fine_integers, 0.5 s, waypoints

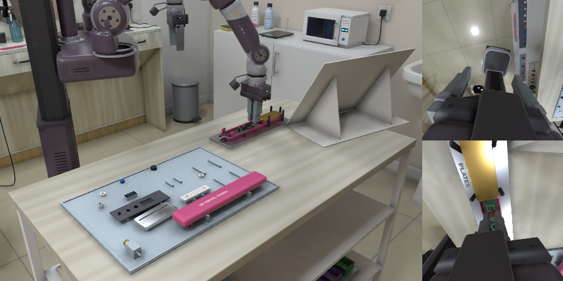R 494 -278 52, -1 0 -100, 38 -92 -1, 13. L 333 108 235, 0 0 -100, 0 -100 0, 94. Base. Camera -70 -1414 572, 30 85 -43, 94 -34 0
49363,-27814,5228,-30784,-6087,132,1281,33307,10806,23550,-31409,1,31,9400,0,0,0

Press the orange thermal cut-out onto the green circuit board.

49595,-27442,4580,-30876,-6102,42,0,33326,10804,23543,-31404,1,16,9400,2,-1,1
